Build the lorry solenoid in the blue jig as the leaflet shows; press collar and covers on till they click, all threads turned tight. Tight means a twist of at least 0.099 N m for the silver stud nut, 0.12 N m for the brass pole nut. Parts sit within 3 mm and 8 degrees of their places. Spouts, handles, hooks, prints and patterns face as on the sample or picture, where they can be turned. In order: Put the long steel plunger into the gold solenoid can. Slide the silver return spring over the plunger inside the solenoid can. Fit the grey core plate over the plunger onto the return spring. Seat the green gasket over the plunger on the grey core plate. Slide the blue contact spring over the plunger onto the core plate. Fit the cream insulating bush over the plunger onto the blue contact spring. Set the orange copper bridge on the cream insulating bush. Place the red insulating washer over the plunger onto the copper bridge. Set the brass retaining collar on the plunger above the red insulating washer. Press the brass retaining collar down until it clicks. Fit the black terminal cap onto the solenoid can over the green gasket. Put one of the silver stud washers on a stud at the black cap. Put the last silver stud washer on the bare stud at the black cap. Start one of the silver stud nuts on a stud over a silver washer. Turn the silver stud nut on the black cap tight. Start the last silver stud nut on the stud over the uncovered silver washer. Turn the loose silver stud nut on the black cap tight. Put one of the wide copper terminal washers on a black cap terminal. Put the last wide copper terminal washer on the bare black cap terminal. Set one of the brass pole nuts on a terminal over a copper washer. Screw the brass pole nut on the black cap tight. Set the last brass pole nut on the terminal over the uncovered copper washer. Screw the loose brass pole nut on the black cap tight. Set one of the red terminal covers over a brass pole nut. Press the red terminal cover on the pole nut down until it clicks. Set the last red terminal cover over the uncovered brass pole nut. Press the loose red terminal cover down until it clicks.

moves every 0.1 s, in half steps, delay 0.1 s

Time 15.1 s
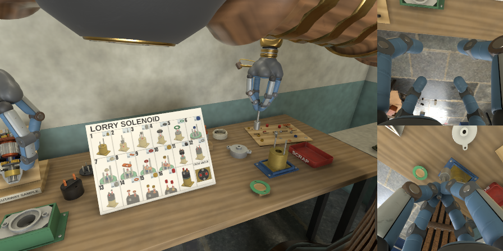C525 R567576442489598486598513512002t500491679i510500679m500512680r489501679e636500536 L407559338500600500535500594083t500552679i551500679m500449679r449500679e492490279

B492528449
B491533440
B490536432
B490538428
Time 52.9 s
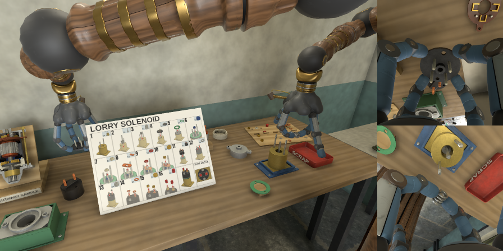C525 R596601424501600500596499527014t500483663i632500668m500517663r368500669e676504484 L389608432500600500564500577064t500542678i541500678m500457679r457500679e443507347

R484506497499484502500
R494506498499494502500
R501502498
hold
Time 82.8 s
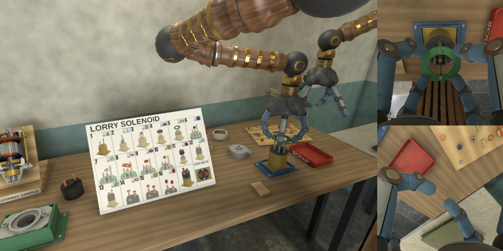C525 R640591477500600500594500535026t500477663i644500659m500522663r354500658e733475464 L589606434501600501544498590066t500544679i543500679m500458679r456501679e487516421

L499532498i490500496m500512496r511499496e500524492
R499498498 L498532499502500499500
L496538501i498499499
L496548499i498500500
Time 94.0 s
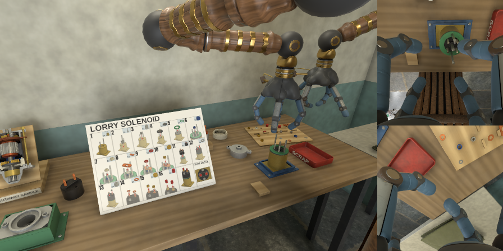C525 R640591477500600500594500535026t500477663i644500659m500522663r354500658e733475464 L575587432500600501544499590086t500552679i553500679m500447679r447500679e473503413

L381464472498508501500
L383468474499508502500
L385470473500506500500
L383470472498506499500e429456371
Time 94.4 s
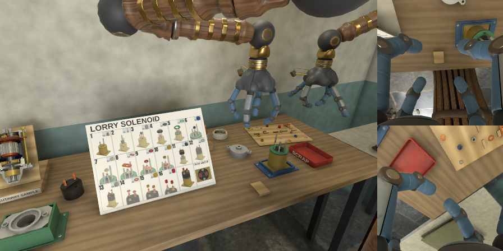C525 R640591477500600500594500535026t500477663i644500659m500522663r354500658e733475464 L549580426501600501549499587086t500552679i553500679m500447679r447500679e454492388

R499506502500498500500 L383470474498506501500e441458373
R497524510500494500500 L383470474499506502500
R496548520500492500500 L382472476499506502500
R495570532500488500500 L382470483499506502500
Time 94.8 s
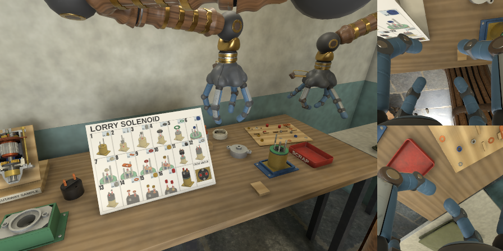C525 R639597480500600499592500538026t500477663i644500659m500522663r354500658e731479466 L524573421501600500554499584086t500552679i553500679m500447679r447500679e443482358

R492590541500482500500 L382470489499506502500
R492604548502480501500 L383472495499506502500
R492604548502480501500 L381472501500506500500
R494590542502482501500 L384472506500506500500
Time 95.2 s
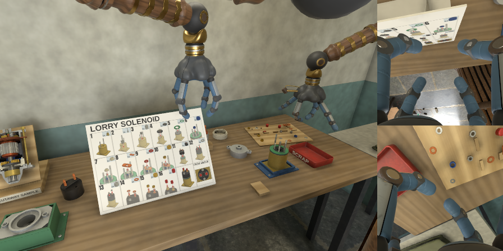C525 R638619490500600499586501551026t500477663i644500659m500522663r354500658e724493470 L498567420501600500558499582086t500552679i553500679m500447679r447500679e441474335

R495570532502486501500 L393472509499506502500e501488452
R498550522502490501500 L411476512499506502500
R498530514 L430482511499504502500
R501512504502498501500 L451486511
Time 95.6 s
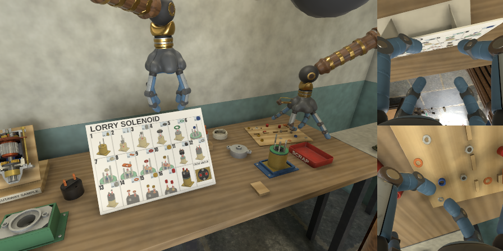C525 R636631496500600499582500558026t500477663i644500659m500522663r354500658e719500472 L477562422501600500561500579086t500552679i553500679m500447679r447500679e441471326

L471490506
R502498499
L501498498
hold
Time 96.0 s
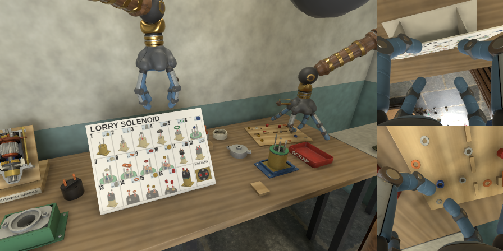C525 R636631496500600499581500558026t500477663i644500659m500522663r354500658e719500472 L473561423500600500561500579086t500552679i553500679m500447679r447500679e441471326

L502498499500502500500
hold
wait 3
R504498499 L504498499
hold
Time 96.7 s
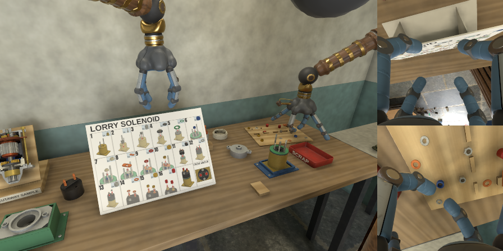C525 R636631496500600500581500558026t500477663i644500659m500522663r354500658e719500472 L473561423500600500562500579086t500552679i553500679m500447679r447500679e441471326

hold
R502500499
hold
hold
R501510498
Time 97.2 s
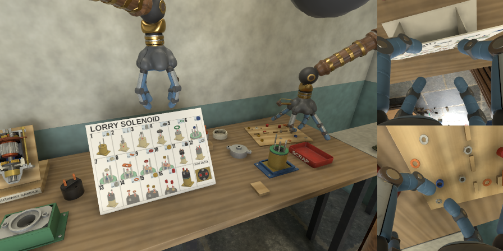C525 R637631496500600500582500558026t500477663i644500659m500522663r354500658e719500472 L473561424500600500562500579086t500552679i553500679m500447679r447500679e441471326

R501524498
R501532498
R501534498 L502498499
R501528496
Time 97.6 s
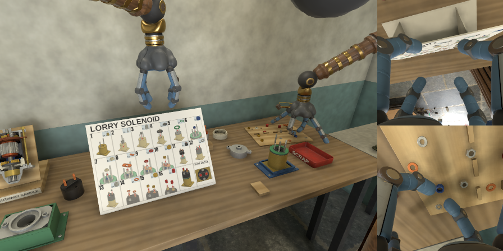C525 R637637496500600499582500558026t500477663i644500659m500522663r354500658e717505472 L473561424500600500562500579086t500552679i553500679m500447679r447500679e441471326

R501520496
R501510498
R502506499
hold
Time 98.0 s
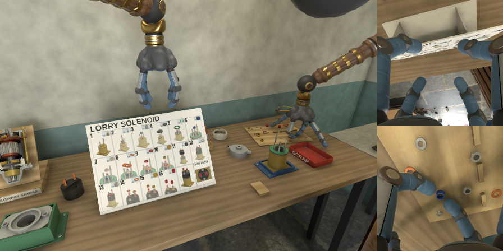C525 R637641496500600499581500558026t500477663i644500659m500522663r354500658e717507472 L473561424500600500562500579086t500552679i553500679m500447679r447500679e441471326

hold
R500498500t500503500m500498501
Rt500505499m500495500
Rt500505500
